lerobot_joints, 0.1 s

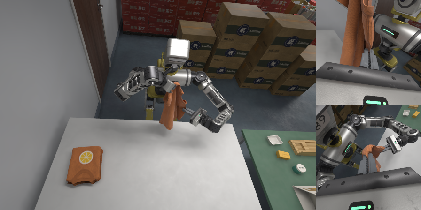R joints 109 16 -45 67 136 -113 -38, 338 -32 1298, -42 58 -70, 80 60 2, 4. L joints 64 41 -50 97 151 -92 -64, 330 83 1088, -66 -72 -19, -74 67 4, 3. Torso joints 353. Base. Camera 934 -180 1892, -62 9 -78, 2 99 10
{"right_j1.pos": 108.8, "right_j2.pos": 16.1, "right_j3.pos": -44.8, "right_j4.pos": 67.4, "right_j5.pos": 136.0, "right_j6.pos": -112.8, "right_j7.pos": -38.4, "right_grip.pos": 4, "left_j1.pos": 64.4, "left_j2.pos": 41.3, "left_j3.pos": -49.5, "left_j4.pos": 96.9, "left_j5.pos": 151.1, "left_j6.pos": -92.4, "left_j7.pos": -63.8, "left_grip.pos": 3, "t1.pos": 353.4, "forward.pos": 0.0, "left.pos": 0.0, "turn_left.pos": 0.0}

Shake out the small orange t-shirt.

{"right_j1.pos": 109.3, "right_j2.pos": 18.5, "right_j3.pos": -45.1, "right_j4.pos": 68.4, "right_j5.pos": 134.3, "right_j6.pos": -113.4, "right_j7.pos": -37.5, "right_grip.pos": 5, "left_j1.pos": 67.6, "left_j2.pos": 43.3, "left_j3.pos": -49.1, "left_j4.pos": 97.1, "left_j5.pos": 148.9, "left_j6.pos": -92.3, "left_j7.pos": -61.0, "left_grip.pos": 5, "t1.pos": 353.4, "forward.pos": -0.3, "left.pos": 0.0, "turn_left.pos": 0.0}
